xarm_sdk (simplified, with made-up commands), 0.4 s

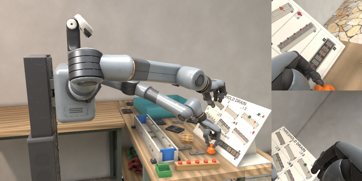R 589 -343 328, 45 21 -87, 79 36 50, 19, tips 17 29 124, 25 65 125, 6 64 124, -13 40 67. L 701 -185 54, 1 -1 -100, -92 39 -2, 2, tips 15 -31 123, 24 -56 124, 6 -44 71, -13 -40 62. Base. Camera 56 -1111 565, 25 94 -21, 97 -25 0
right.set_servo_cartesian([589.2, -343.1, 328.2, 150.0, -0.1, 114.8])
right.set_gripper_position(164)
right.move_thumb(16.7, 29.1, 123.8)
right.move_index(25.1, 64.5, 124.5)
right.move_middle(5.6, 63.8, 124.4)
right.move_ring(-13.1, 40.4, 66.5)
left.set_servo_cartesian([701.4, -185.4, 54.4, -179.1, -0.1, -113.0])
left.set_gripper_position(20)
left.move_thumb(14.8, -31.2, 122.9)
left.move_index(24.3, -56.1, 124.3)
left.move_middle(5.6, -43.9, 70.7)
left.move_ring(-13.2, -40.4, 62.3)
base.move(0.0, 0.0, 0.0)

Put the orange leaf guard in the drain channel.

right.set_servo_cartesian([589.2, -343.0, 328.3, 150.0, -0.1, 114.8])
right.set_gripper_position(166)
right.move_thumb(16.7, 28.7, 123.8)
right.move_index(25.3, 63.9, 124.9)
right.move_middle(5.6, 63.0, 124.3)
right.move_ring(-13.3, 40.3, 66.2)
left.set_servo_cartesian([677.0, -178.1, 124.2, -178.9, 0.0, -119.7])
left.set_gripper_position(2)
left.move_thumb(19.6, -46.2, 118.9)
left.move_index(23.3, -41.5, 118.6)
left.move_middle(5.6, -43.9, 65.9)
left.move_ring(-13.2, -41.4, 57.7)
